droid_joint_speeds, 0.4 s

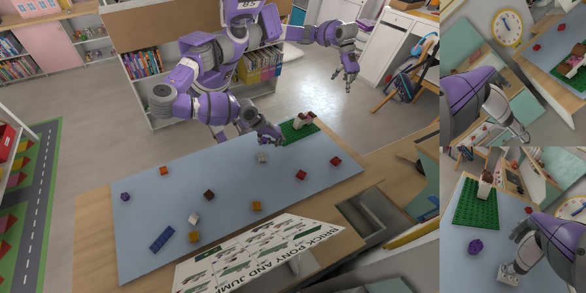R joints 130 66 -109 124 74 -42 19, 471 -161 79, 0 0 -100, 71 71 0, 51, tips 15 14 124, 24 79 125, 7 79 125, -10 40 66. L joints 65 69 -15 115 77 -77 5, 500 311 162, 0 0 -100, -90 43 0, 71, tips 15 12 123, 15 -104 124, 6 -44 74, -10 -41 66. Torso joints 326. Base. Camera 789 -665 753, -51 38 -77, 65 76 -5

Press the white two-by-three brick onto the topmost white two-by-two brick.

[-0.13, 0.14, -0.04, -0.22, 0.51, 0.15, -0.94, 0.47, 0.000, 0.000, 0.000, 0.000, 0.000, 0.000, 0.000, 0.000, 0.000, 0.000, 0.000, 0.000, 0.00, 0.00, 0.00, 0.00, 0.00, 0.00, 0.00, 0.26, 0.000, 0.000, 0.000, 0.000, 0.000, 0.000, 0.000, 0.000, 0.000, 0.000, 0.000, 0.000, 0.000, 0.000, 0.000, 0.000]
